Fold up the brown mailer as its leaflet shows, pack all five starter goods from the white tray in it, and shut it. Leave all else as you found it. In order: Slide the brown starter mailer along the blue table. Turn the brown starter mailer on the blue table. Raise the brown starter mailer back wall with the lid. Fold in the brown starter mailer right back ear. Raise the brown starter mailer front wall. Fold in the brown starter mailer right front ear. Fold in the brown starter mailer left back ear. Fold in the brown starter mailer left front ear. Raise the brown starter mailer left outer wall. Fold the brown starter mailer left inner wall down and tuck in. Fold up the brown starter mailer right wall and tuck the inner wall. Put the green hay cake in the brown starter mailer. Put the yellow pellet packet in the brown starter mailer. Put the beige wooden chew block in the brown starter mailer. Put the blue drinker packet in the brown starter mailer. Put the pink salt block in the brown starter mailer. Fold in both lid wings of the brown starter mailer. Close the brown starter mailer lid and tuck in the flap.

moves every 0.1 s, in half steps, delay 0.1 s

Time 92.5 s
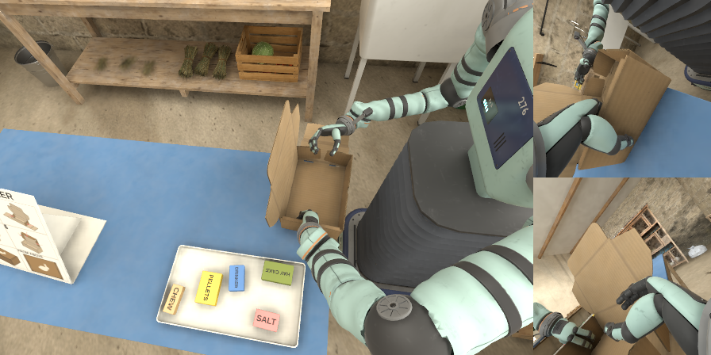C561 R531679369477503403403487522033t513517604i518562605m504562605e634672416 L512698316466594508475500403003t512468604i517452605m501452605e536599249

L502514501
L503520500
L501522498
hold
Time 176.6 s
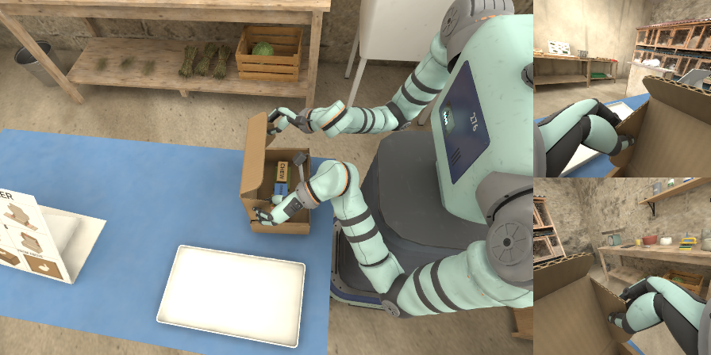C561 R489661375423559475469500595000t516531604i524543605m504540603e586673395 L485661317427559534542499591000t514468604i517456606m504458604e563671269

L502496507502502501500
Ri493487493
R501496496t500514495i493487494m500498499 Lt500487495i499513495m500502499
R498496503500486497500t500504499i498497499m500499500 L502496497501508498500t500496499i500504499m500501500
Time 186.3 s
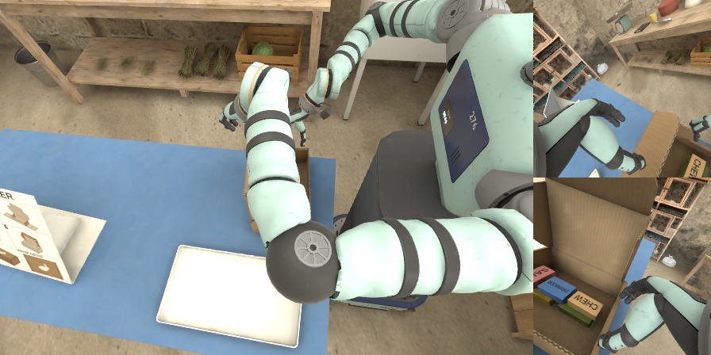C561 R506679377498591458401503510062t513502604i518576605m503576605e574634453 L480632355516598511591490461058t513496604i518426605m503425605e508584267

hold
L502498497
hold
hold
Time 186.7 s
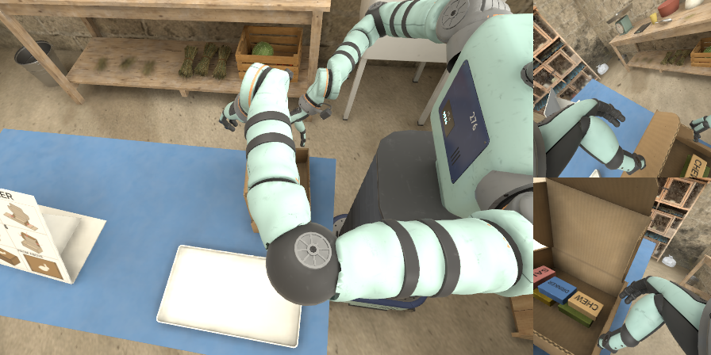C561 R506679377498591458401503510062t513502604i518576605m503576605e574634453 L480632355515598511591490461058t513496604i518426605m503425605e508584267

R502510497 L507506498500498500500
R503522500500498500500 L511514498
R503520500 L508516499
R503514500 L507514498
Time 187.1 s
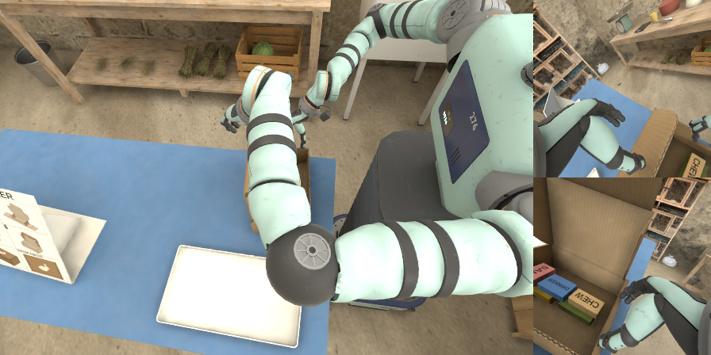C561 R506682377499591458400503509062t513502604i518576605m503576605e575636453 L481635355515598511592490461058t513496604i518426605m503425605e507586267

R501516498 L510512497
R502518497 L520514497
Rt497501500 L544522498
Ri498500500 L565532496
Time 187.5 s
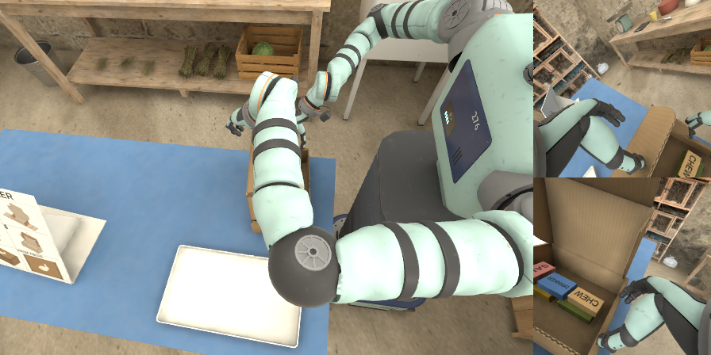C561 R506683378498590457400502509062t515502604i519577605m503576605e575636453 L485638355515598511592490461058t513496604i518426605m503425605e507587266

L575542496
Rt496501501i497500501 L576552494500500503500
L570556492505496516500
Rt495501501 L562558494512494531500
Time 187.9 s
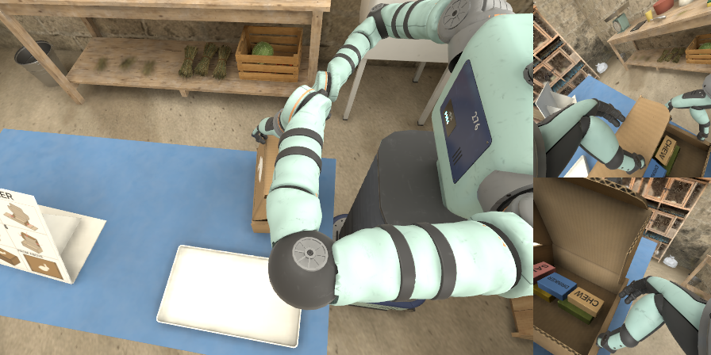C561 R506682378498590457400502509062t515502604i519576605m503576605e575636453 L501648354512599512592493462059t513496604i518425605m503425605e507592267

Rt495501500i497500500 L548552493516494539500
Rt496501500i498501500m501499501 L533546492517494540500t500499501
Rt498508500i499496500m501497500 L516536495515494534500i500501501e504560518
Rt499516500i499491500m500494500 L504528498511496526500t499498501
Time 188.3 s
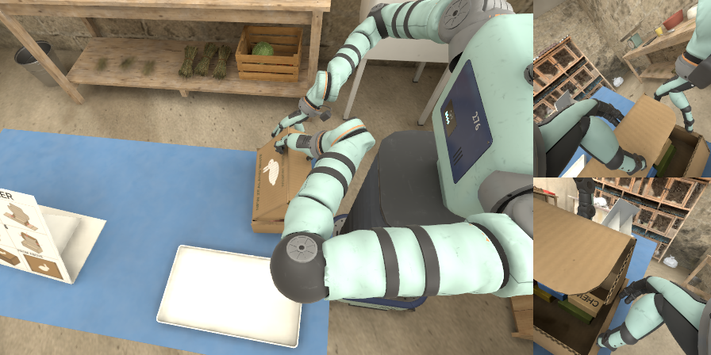C561 R506682378498590457400502509061t514502605i518576606m503576605e575636453 L510659353484596523592523467060t513497605i518425605m503425605e507605270

Rt499520499i499488500m500494500 L493522500505498516500
Rt499518499i499489500m500497500 L484518498t500494500i500505500m500502500
Rt498513499i499491500m500501500 L478518499498500496500t501483499i500512499m500506500
Rt498507500i499495500 L476516499496500492500t502477498i500515499m500508500
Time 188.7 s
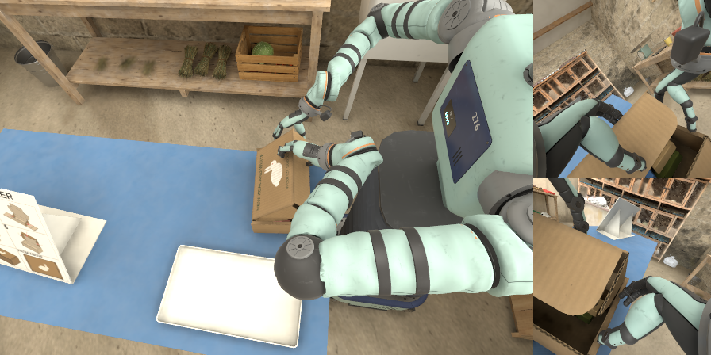C561 R506682378499590457400503509053t515507605i519575606m503570605e575636453 L508664353475593526590532469058t512497605i518427606m503426605e508609270

Rt498503500i499497500m500503500 L478518499496502492500t501485499i500509500m500504500
Rt498500500i499499500m500503500 L484520498t500490499i499507500m500505500e500496500
Rt498498500i499500500 L495524496502498504500t499499500i499502500m500501500e502516504
Rt498497500i499501500m500502500 L505526496506496512500e508540503
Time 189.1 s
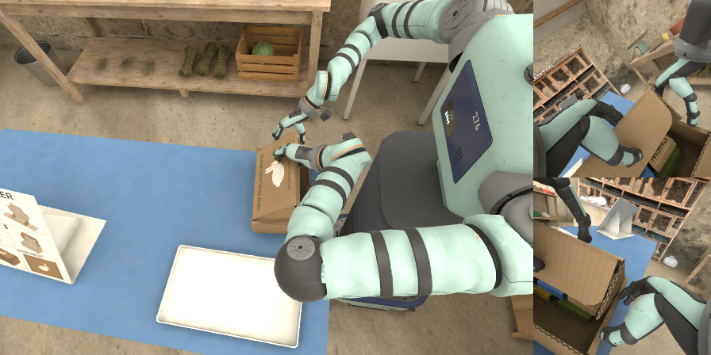C561 R506682378499590457400503509052t515509605i519573605m503574605e575636453 L505667353478594525590529468042t514488605i518433605m503433605e508609270

Rt498497500 L509528494507496518500t498498500i500502500e514564498
Rt498496500i499502500 L510526493507496520500t498494499i500505500m500503500e522576491
Rm500501500 L510528493509496522500t498495499i500504500e530582487
L509524494507496520500t498497499i500503499m500502500e531574488
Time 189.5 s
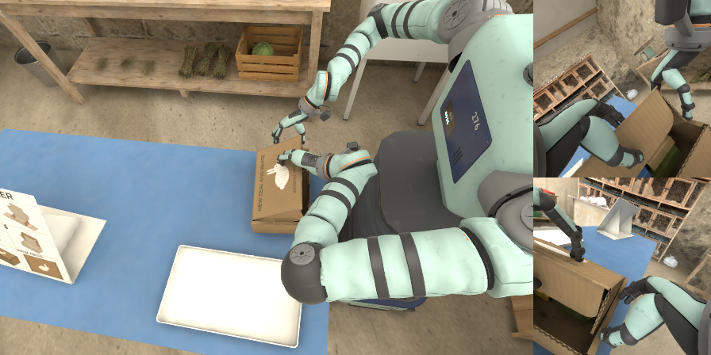C561 R506683378498590457400502509053t515508604i519573605m503575605e575636453 L508673353466589529587542473044t514490605i518434605m503433605e512624269

Rt498496500i499503500 L505516494505498514500i500502500e520546493
Lt498498500i500501500m500501500
hold
hold
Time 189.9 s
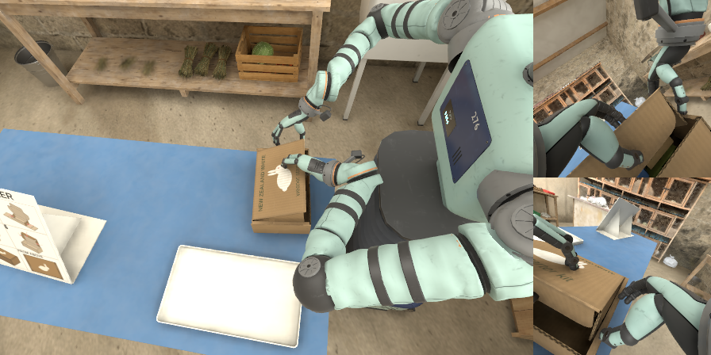C561 R506683378498590457400502509054t515508604i519573605m503576605e575636453 L509675353458585532583550475046t513491604i518433605m503433605e515630268

R500498497500500500500 Lt498497500
hold
hold
hold
